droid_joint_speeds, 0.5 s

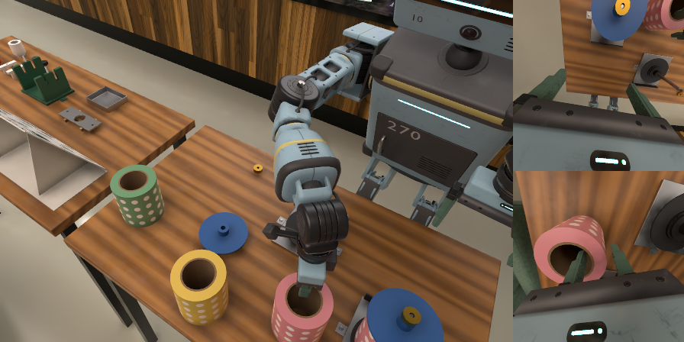R joints 121 5 -102 55 -78 85 -71, 614 -40 121, 1 0 -100, -87 -50 -1, 46. L joints 147 36 -98 97 -62 98 -119, 467 173 317, 0 0 -100, 0 -100 0, 110. Torso joints 430. Base. Camera 948 73 793, -56 -42 -72, -62 78 3

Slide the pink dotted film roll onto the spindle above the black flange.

[-0.04, -0.01, -0.01, -0.03, -0.01, -0.02, -0.02, 0.82, 0.00, 0.00, 0.00, 0.00, 0.00, 0.00, 0.00, 0.00, 0.000, 0.000, 0.000, 0.000]
